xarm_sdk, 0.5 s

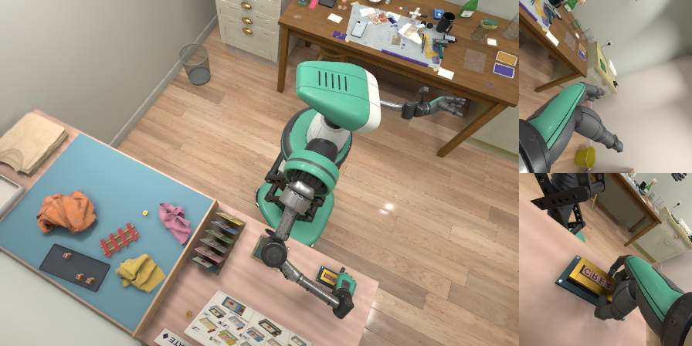R 324 -432 24, 1 0 -100, -2 100 0, 26, tips 16 19 107, 16 77 107, 6 45 62, -10 42 56, -22 42 51. L 483 451 329, 98 -2 18, -6 -96 27, 96, tips 15 12 123, 21 -106 124, 4 -106 125, -13 -107 122, -28 -104 102. Base. Camera 66 -655 1390, -19 36 -91, 88 47 -1
right.set_servo_cartesian([324.4, -431.6, 23.9, -179.8, 0.5, -179.0])
right.set_gripper_position(233)
right.move_thumb(16.3, 19.4, 106.8)
right.move_index(16.1, 76.8, 107.3)
right.move_middle(6.4, 44.7, 62.5)
right.move_ring(-10.1, 42.5, 56.0)
right.move_little(-22.0, 42.4, 51.2)
left.set_servo_cartesian([482.8, 451.4, 329.3, 56.2, -71.2, 121.4])
left.set_gripper_position(850)
left.move_thumb(15.0, 12.0, 123.1)
left.move_index(21.1, -105.7, 124.2)
left.move_middle(4.0, -106.2, 125.3)
left.move_ring(-12.6, -106.9, 121.5)
left.move_little(-28.1, -104.4, 102.2)
base.move(0.0, 0.0, 0.0)

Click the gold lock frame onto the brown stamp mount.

right.set_servo_cartesian([322.2, -431.7, 17.9, -179.8, 0.2, -179.0])
right.set_gripper_position(97)
right.move_thumb(17.1, 30.5, 103.9)
right.move_index(17.5, 64.7, 104.0)
right.move_middle(6.4, 44.7, 62.4)
right.move_ring(-10.5, 42.0, 56.6)
right.move_little(-21.5, 41.9, 51.5)
base.move(0.2, 0.0, 0.0)
